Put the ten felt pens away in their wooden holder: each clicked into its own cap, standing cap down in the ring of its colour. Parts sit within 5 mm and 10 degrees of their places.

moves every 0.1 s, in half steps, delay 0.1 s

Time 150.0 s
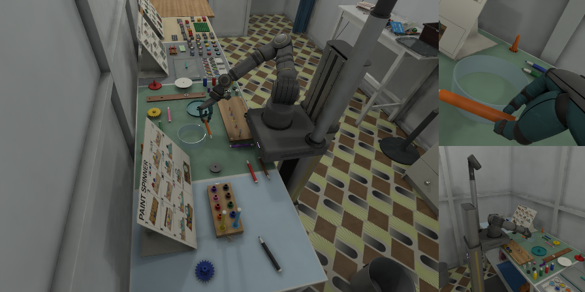C548 R491697472503590456405489470002t513529605i513552605m506537555e578620522

R465456392512468536500t500506498
R471462392512468534500
R475464394512468536500t500504499
R479466396512468536500
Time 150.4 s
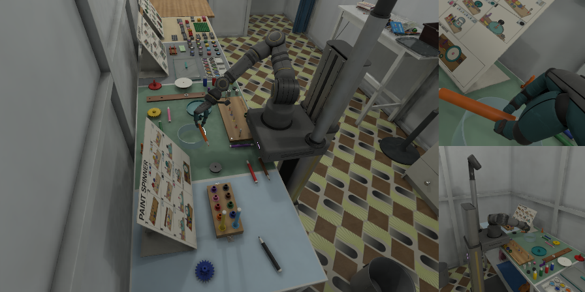C548 R485689455492593463416473452002t513530604i513552605m506537555e569617521

R483468398512468536500m500500501
R487470398512468536500
R491472398512468534500t501505498
R495474398512470536500
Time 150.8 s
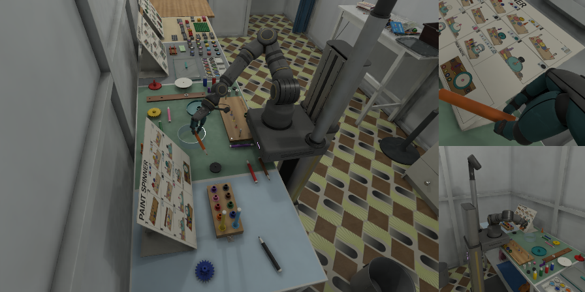C548 R481684437479592468434462435002t513529604i513552605m506537555e557613517

R499474400512470536500
R503476402512468536500
R505476404512468534500
R509476404514468534500
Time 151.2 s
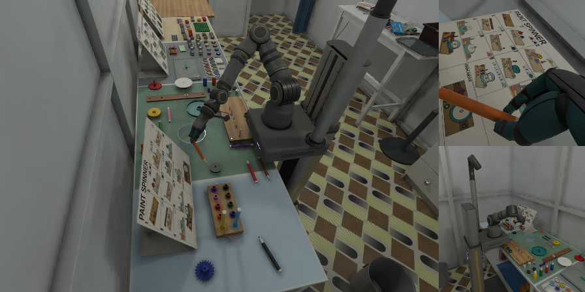C548 R480680421466589470455456422002t513529604i513552605m506537556e546607508

R513478404514468536500
R519478404512468536500
R521480406512468536500
R525480408512468534500
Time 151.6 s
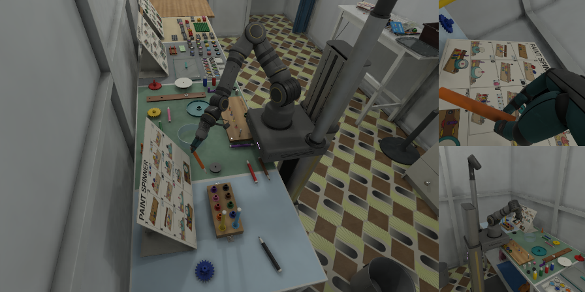C548 R482676404454583469480457412002t513529604i513552605m506537556e538600497

R527480410514468534500
R533482412512468534500
R537482412512468536500
R539484412512468536500
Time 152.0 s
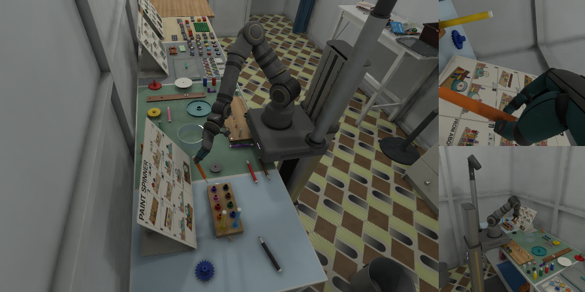C548 R486672389444576466505462408002t513529604i513552605m506537556e534595484

R543484411514468536500
R547486413514468536500
R551486415512468534500
R555488415512468534500
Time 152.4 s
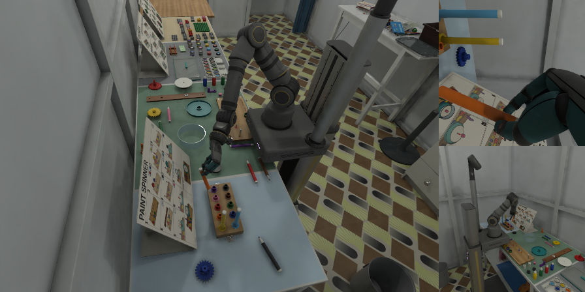C548 R493670374436566461529473408002t513529604i513552605m506537556e534591470

R557490417512468534500
R557492419512470534500
R555496427512472532500
R547502441510478526500
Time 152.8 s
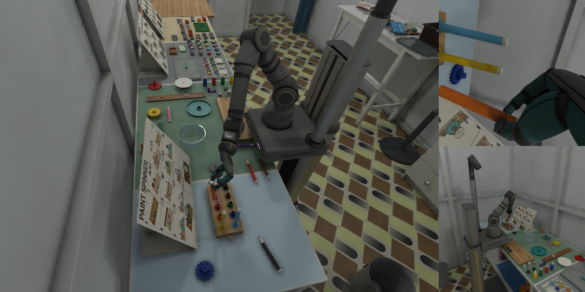C548 R502668359432556453550488414002t513529604i513552605m506537556e535589458

R538512460508484518500
R524514476504490510500
hold
R502504498500498502500
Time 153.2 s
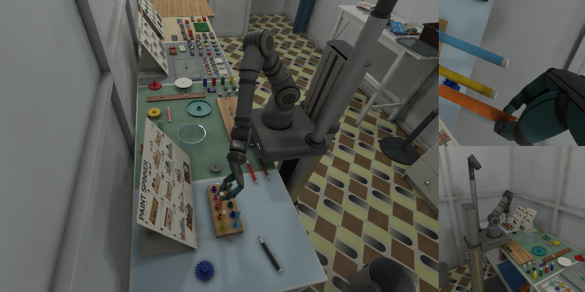C548 R509669350431550448560499420002t513529604i513552605m506537556e536589450

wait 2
R500498502
R500500502
R500508504498500498500
R498518506496500494500
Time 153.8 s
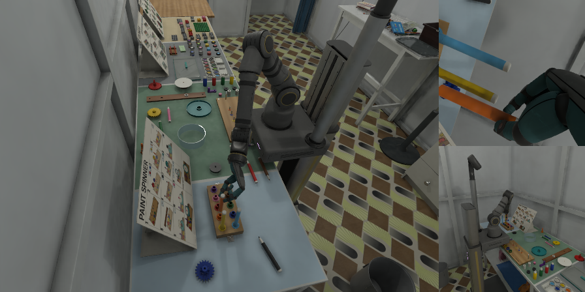C548 R509669350431549448560500420002t513529604i513552605m506537556e536589450

R498528506
R498532504
R498524502
hold
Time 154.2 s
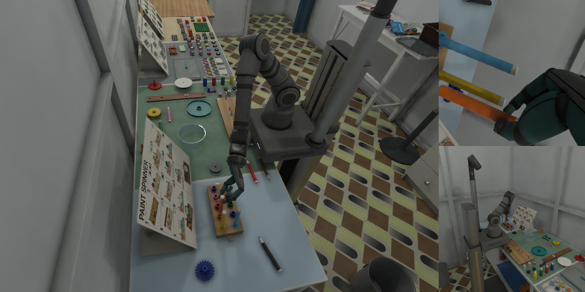C548 R509673350432550447560497420002t513529604i513552605m506537556e533592449

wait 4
R500498502
R500498504
hold
hold
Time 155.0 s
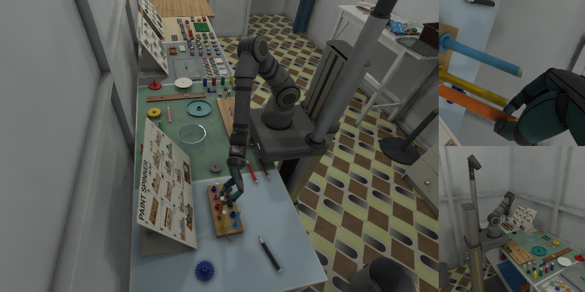C548 R509675351432550447560497420002t513529604i513552605m506537556e532592449

hold
R500508500t501506499i501494499
R500518500t502511497i502489497
R498524500t502513496i502487496m500500499
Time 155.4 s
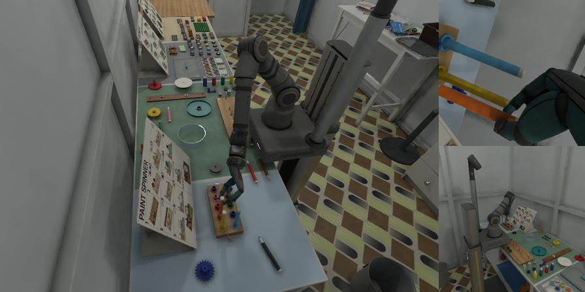C548 R509676351432550447560497420002t513530604i513552605m506537556e532592449

R498524500m500500498
R498520502
R498516502i502487495m500501498
R500512502
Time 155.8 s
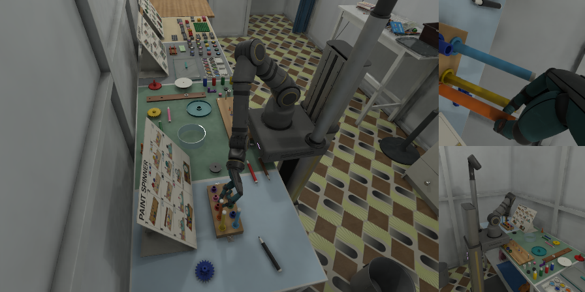C548 R509680351432550447560497420001t514530604i513551605m506537554e530595447

R500512502t502514495i502486495
R500514502500500500500t503518493i503483493
R498516502t504520492i503480492
R498516502t505523490i504477490
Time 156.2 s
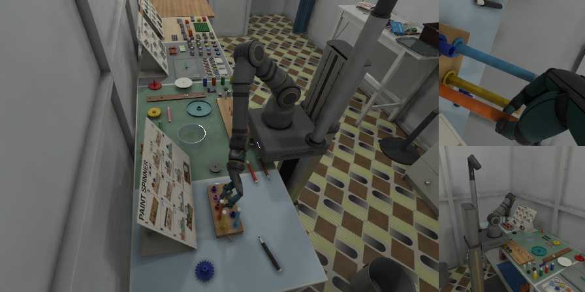C548 R509681351432549446560497420001t511531604i514551605m506538553e529596446

R498516502t507525488i501474487
Rt505523488i500480488
R500500500
R500488502t504489505i497511505m499499510e500496508
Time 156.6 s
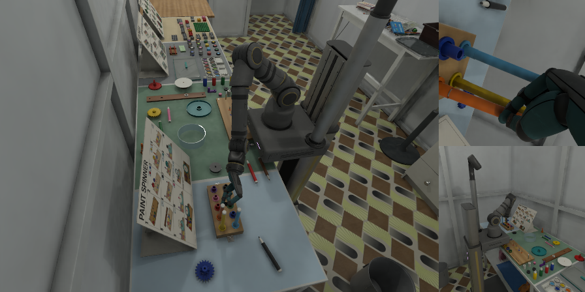C548 R509683351432550447560497420000t509545598i516535599m506538553e528597446

R500478502t504491506i497511507
R498472502i498509506m500499508
R498478502t506496504i499503503
Rt506498501i500501500
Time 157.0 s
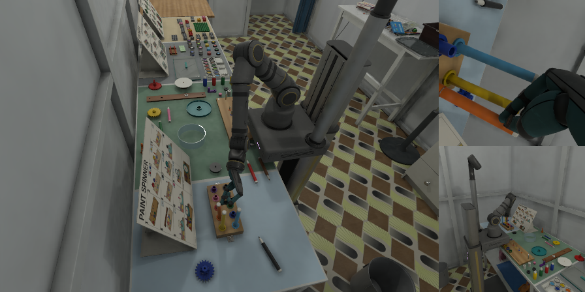C548 R509680351432550447560497420000t507541602i515540604m505537562e529596447

R498494502t506499501i500501500m500500498
Ri501501500m500500497
Rt505499500
Ri501502501m500500498
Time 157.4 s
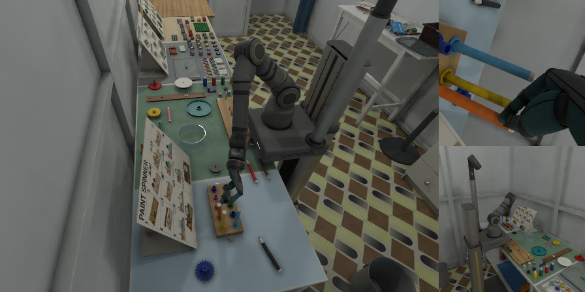C548 R509679351432550447560497420000t507541602i515539603m505537560e529595448

Rt504494501i500505502m500500499
Rt503484502i499514503m500500501
Rt503478502i500520503m500500503
Rt503479502i500520502
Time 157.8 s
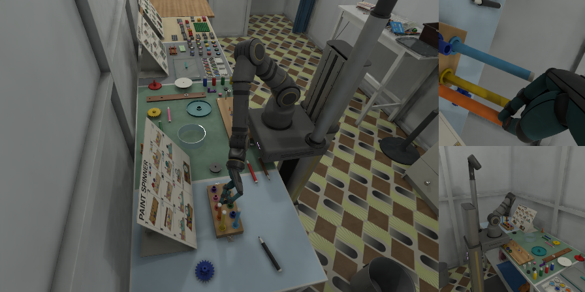C548 R509679351432550447560497420000t509534603i516546605m505537560e529595448

Rt501488501i498511500
Rt501495500
Rt501499500
hold
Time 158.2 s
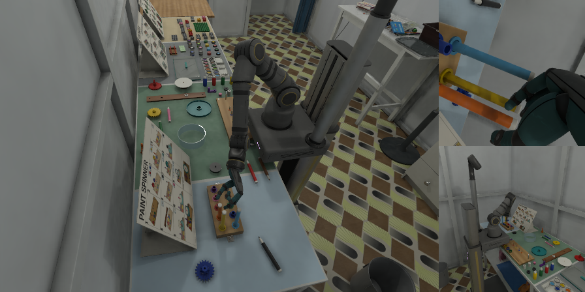C548 R509679351432550447560497420018t511518604i514561606m505537562e529595448

R500482502i500499500
R500464502t501501501i499499499
R500448502
R500444502
R498458502
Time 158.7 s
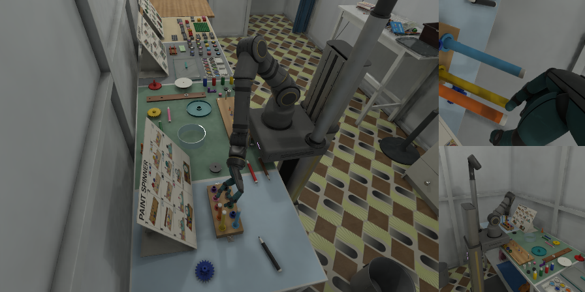C548 R509674351432550447560497420017t512519604i513560605m505537562e532592449

hold
hold
hold
hold
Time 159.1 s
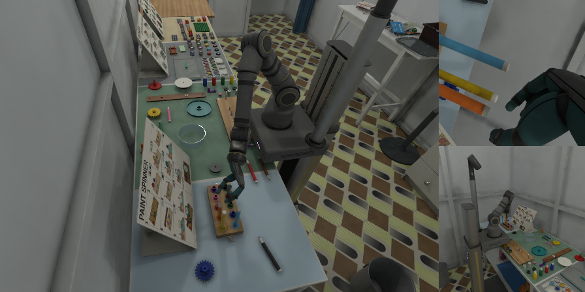C548 R509669351432550447560497420016t512519605i513560605m505537562e535589451

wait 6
R496502492
R494508486
R492514482
R492522486t500502500i500498500
R496530492t500504499i500497499
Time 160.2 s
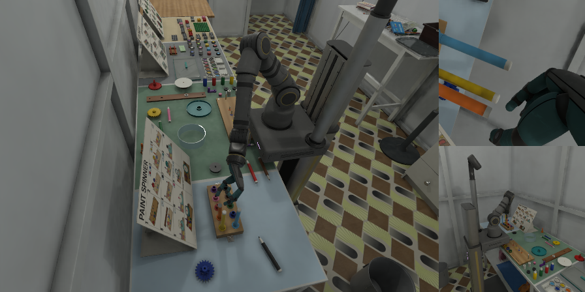C548 R508671349432550447560497420016t512519605i513560605m505537562e533591450

R498540498t500502500i500499500
R500542500t500504500i500496500
R500540502i500497501
R500526502t500504500i500496500
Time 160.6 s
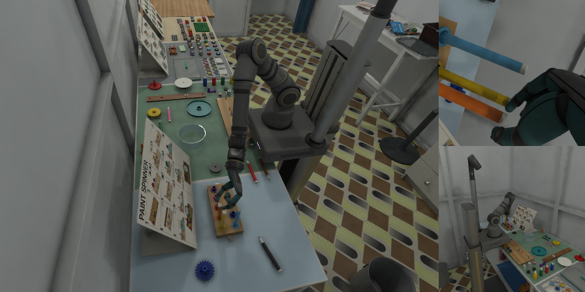C548 R508677348432550447560497420012t512522604i513558605m505537562e530595447

Rt500504500i500495500
Rt500504500i500495500
Rt500504500i500495500
Rt500504500i501495500
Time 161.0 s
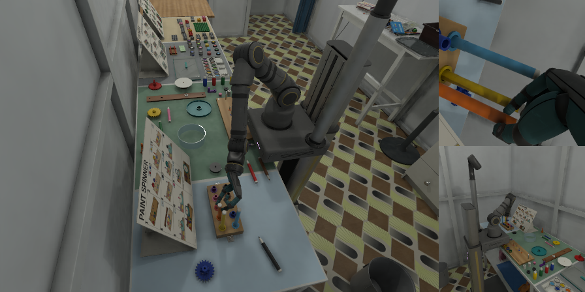C548 R508680348432550447560497420005t513527604i513552605m505537562e529597445

Rt500502499i500497499
Rt501506498i501493498m500500499
Rt502511496i502489496m500500497
R502498508t501512496i502489496
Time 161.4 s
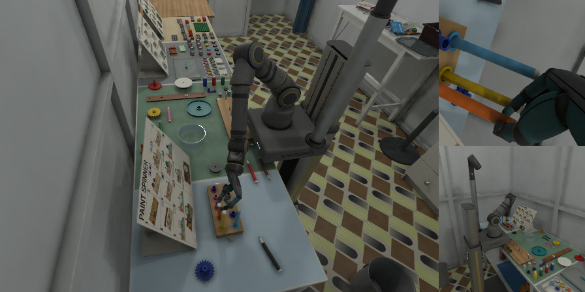C548 R508680348432550447560497420003t512527604i513550605m505537562e529597445

R506498518t501513496i502488496m500500497
R508494522t501512496m500500497
R504488516
R500486508m500500497
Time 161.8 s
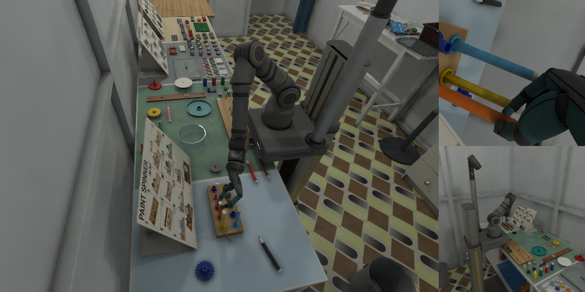C548 R509680350432550447560497420002t513529604i513549605m506537558e529596446

hold
R500494502
Rm500500498
hold
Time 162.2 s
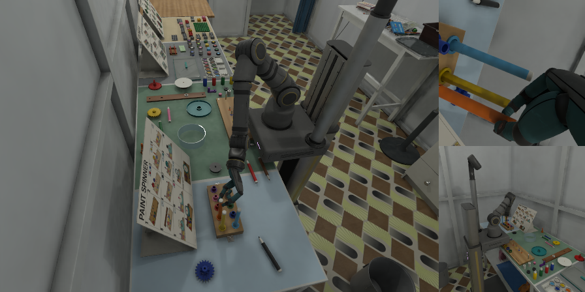C548 R509678350432550447560497420002t513529604i513549605m506537555e530594447

hold
R498500502m500501498
R498508500
R498514500t501509498i502491497
R498514500t500503499i500497499m500499501
Rt500499500i500501500m500499501
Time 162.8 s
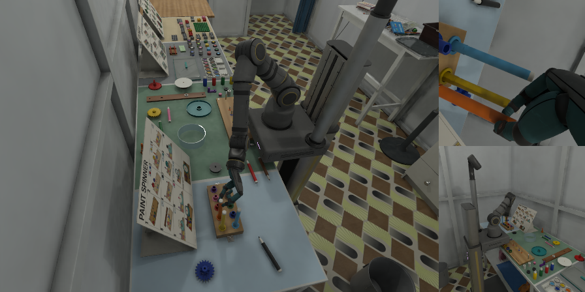C548 R509679350432550447560497420002t513529604i513549605m506538553e530595447

Rt500499500
Rt500498500i500502500
Rt500498500i499502500
Rt500494500i499507500m500500502
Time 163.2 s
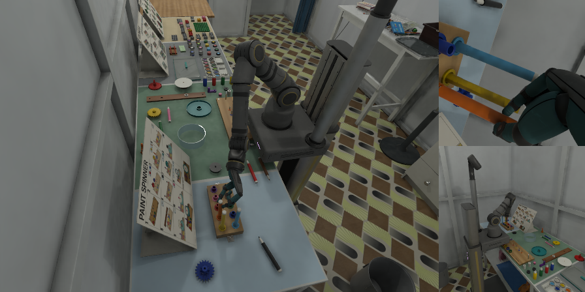C548 R509680350432550447560497420005t513527604i513551606m506537553e529596446

Rt500493500i500508500m500498503
Rm500500505
Rm500500504
Rm500501505
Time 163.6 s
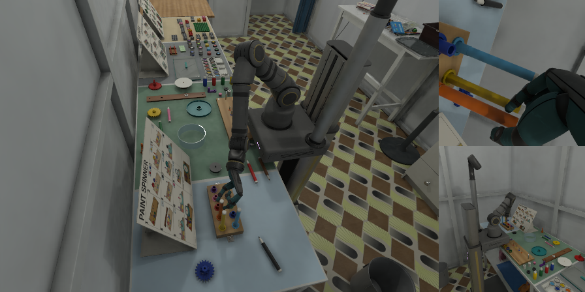C548 R509680350432550447560497420014t513520604i513559606m506536557e529596446

hold
Rm500500503
hold
hold
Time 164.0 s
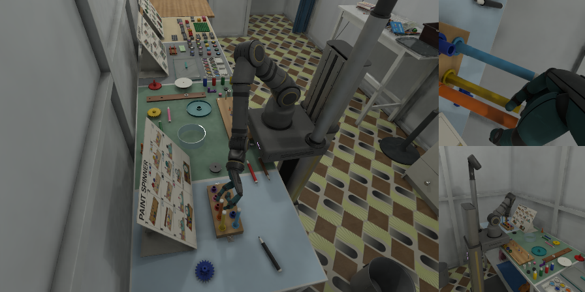C548 R509680350432550447560497420016t512519604i513560606m506536562e529596446

R500484502
R502466504502498500500
R510446508504494498500e524468534
R522436516508486498500e527466550
R536444526514478494500e517476566
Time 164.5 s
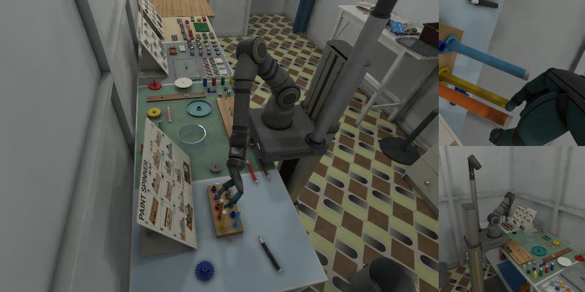C548 R510676351432551446561498421016t512519604i513560606m506536562e532593448

R546460533520472494500e497496578
R550478535522470494500
R548486537522470494500
R546492535522470494500
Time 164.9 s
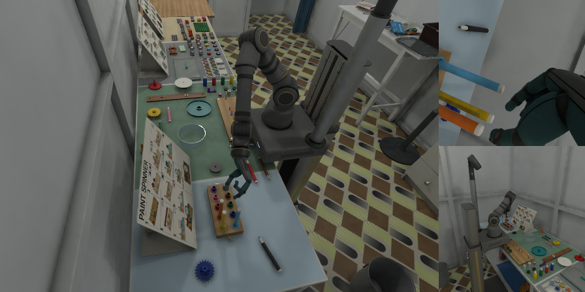C548 R517669355442558443571503430016t512519604i513560606m506536562e533590460

R546494537522470494500
R552500537522466492500
R558504541524464492500
R562508541526460490500
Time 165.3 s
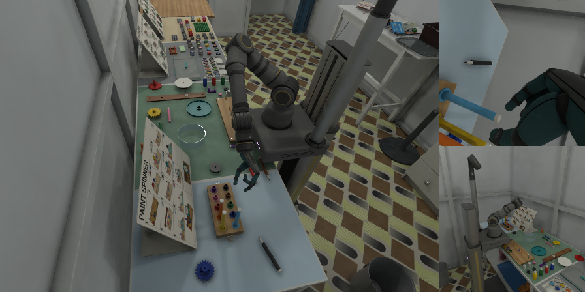C548 R526668361454568442583509444016t512519604i513560606m506536562e522605474

R564512541526460490500
R564516541526460490500
R566518541528462490500
R566520541528462490500
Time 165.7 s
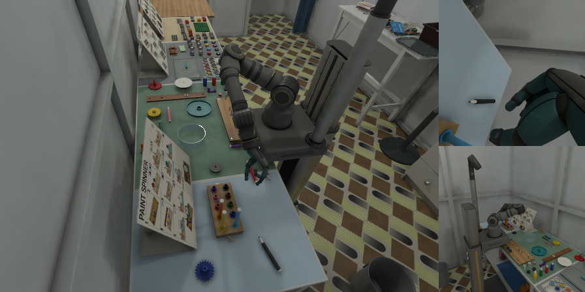C548 R537671368471578444593511465016t512519604i513560606m506536562e516617478

R566522539528462490500
R564526539528462490500
R564528539528462490500
R562530541528462492500
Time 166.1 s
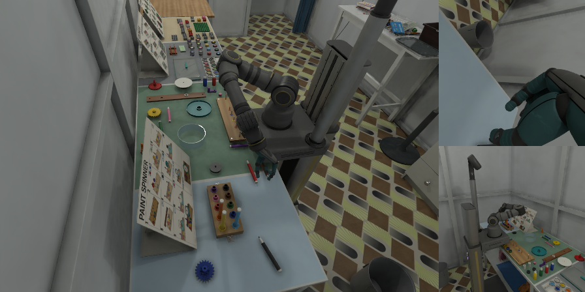C548 R549675375486587453599509488016t512519604i513560606m506536562e514620474

R562532539526462492500
R558534537524464492500
R552536531522468492500
R540536524516478494500
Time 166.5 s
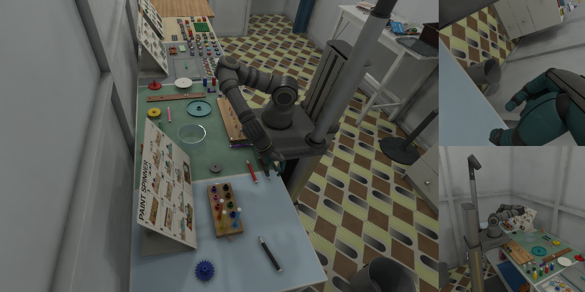C548 R560680382500594465599504511016t512519604i513560606m506536562e512623467

R526534516512486496500
R512524510506492498500
hold
hold
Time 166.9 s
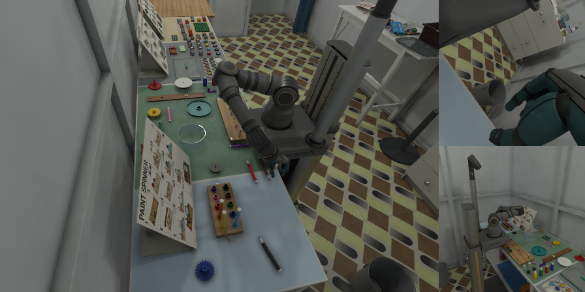C548 R565686385506596473598500522016t512519604i513560606m506536562e511625461

hold
B500499500
B500491500
B500477500
B500461500
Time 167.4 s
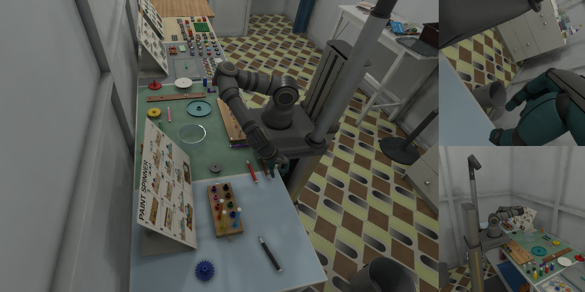C548 R565687386506596473597500523016t512519604i513560606m506536562e511625462

B500449500
B500442500
B500441500
B500447500
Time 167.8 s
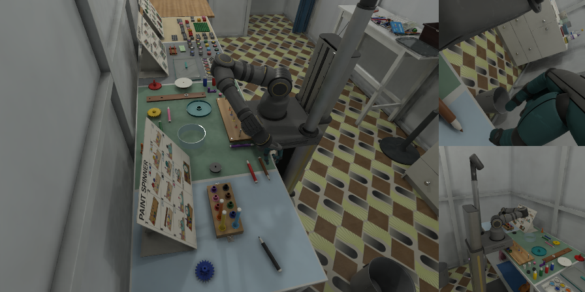C548 R562686405506596473597500523016t512519604i513560606m506536562e507625481

B501457500
B501472500
hold
hold
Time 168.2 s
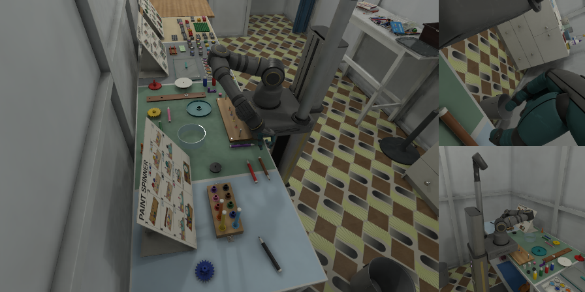C548 R558686423506596473597500523016t512519604i513560606m506536562e504625498

hold
hold
hold
R498516504i500499500
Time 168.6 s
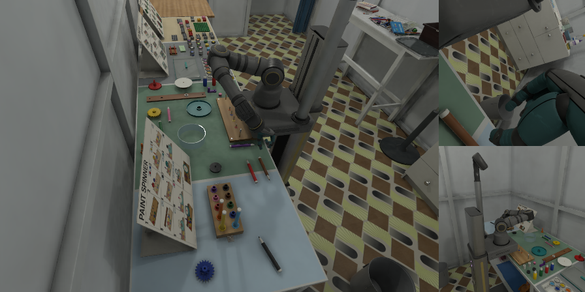C548 R558687422506596473597500523016t512519604i513560606m506536562e504625498

R498534504t500505499i500494499
R496556506t500502500i499497500
R496568506t500503499i500496499
R496578506t501507499i501493498m500500498
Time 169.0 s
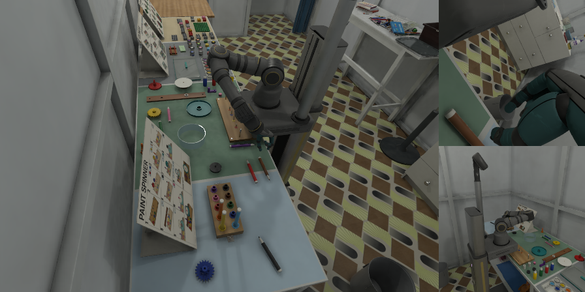C548 R558691423506596473597500523012t513522604i513556605m506536562e503627498

R498582504t500500501i500501500m499500500
R500576504
R500564502t499499501i499502501
R500546502t500505500i500497500m500500501
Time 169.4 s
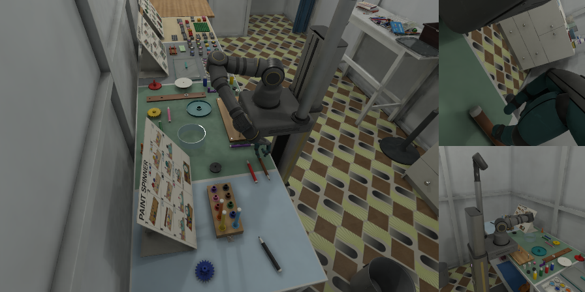C548 R557705423507596473597500523010t513523605i513555605m505536562e503632495

R498530502t500506500i500496500
R498516502t500506500i500496500
Rt500505500i500496500
hold
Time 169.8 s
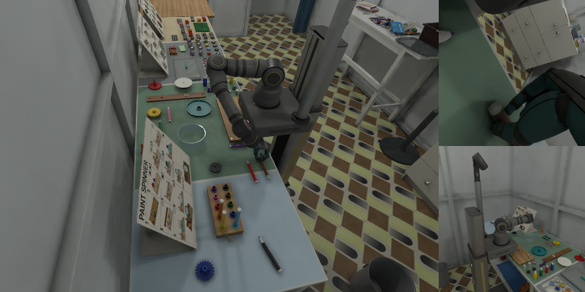C548 R557711423506596473597500523004t513528605i513553605m505536562e502635494

Rt501505498i501496499m500500499
Rt501509496i501492497m500500498
Rt502513495i502488495m500500497
Rt502512496
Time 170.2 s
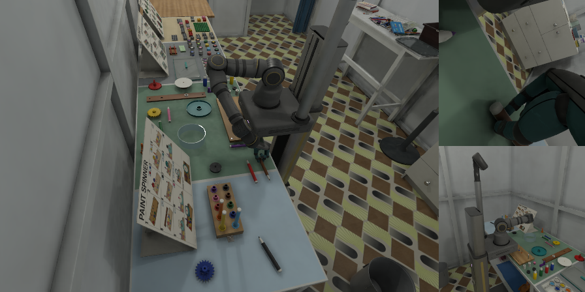C548 R557711423506596473597500523001t513530604i513551605m505536561e502635494

Rt501508498i501492498m500500497
R500490500t501505499i501496499
R500476500m500500497
R504454496504504496500
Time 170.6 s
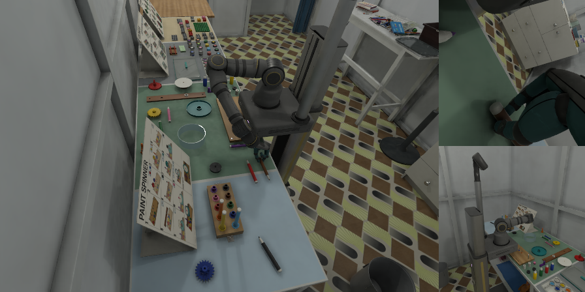C548 R557711423506596473597500523002t513529604i513551605m505537558e502635494

R508434492510510492500m500500498e502484504
R514424484516518486500
R520426478522524480500
R522434472526528476500t500506498i500493498m500501499
